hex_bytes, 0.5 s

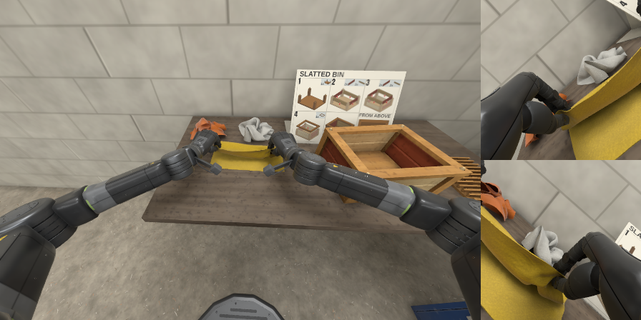R 120 412 480, -12 79 60, -22 -61 77, 0, tips 13 36 124, 24 46 124, 8 49 126, -10 43 56, -22 42 51. L -97 413 491, 16 80 58, -30 60 -74, 0, tips 12 -40 125, 23 -51 126, 6 -51 125, -10 -43 56, -22 -42 51. Base. Head 3 35. Camera 467, -1 71 71, 100 1 0

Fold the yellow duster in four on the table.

87F68980376D7D77DFFFF8008008008008008008008008008008008008008008008579947F58937CC80FFFF800800800800800800800800800800800800800800800800800800800800
